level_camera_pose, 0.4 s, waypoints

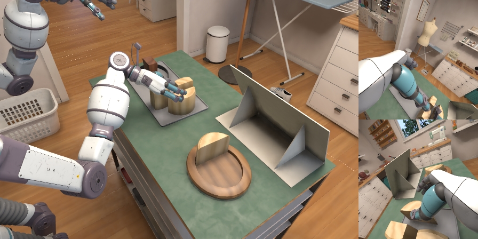R -11 633 841, 71 58 40, 50 0 -87, 66, tips 21 15 153, 30 101 155, 5 101 154. L -279 359 980, 81 57 -9, -10 -1 -99, 119, tips 21 14 152, 30 -130 154, 6 -130 154. Base. Camera 779, 0 70 72, 100 0 0
R497658460571558540550500413066t500500500i500500500m500500500 L430590495581557491490499401119t500500500i500500500m500500500 B500500500

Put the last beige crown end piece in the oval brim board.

R505674464571558540550500413067
